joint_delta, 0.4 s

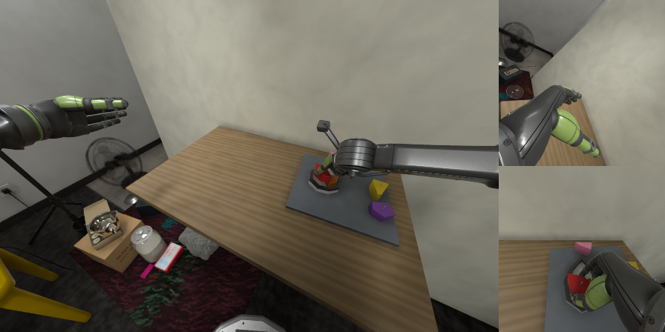R joints 115 48 -120 114 -126 72 -44, 544 -232 82, 38 29 -88, 63 -78 1, 21, tips 16 22 124, 15 70 125, 6 45 63, -10 42 56, -22 42 51. L joints 27 64 17 126 65 -68 118, 466 315 328, 66 -74 -9, -71 -66 23, 96, tips 15 12 123, 21 -106 124, 4 -106 125, -13 -107 122, -28 -104 102. Torso joints 296. Base. Camera 94 -7 457, 77 5 -63, 6 -100 -1

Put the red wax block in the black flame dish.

R491499498498498497503485t501515497i501486497m500500500r499500501l501500500 B500500500
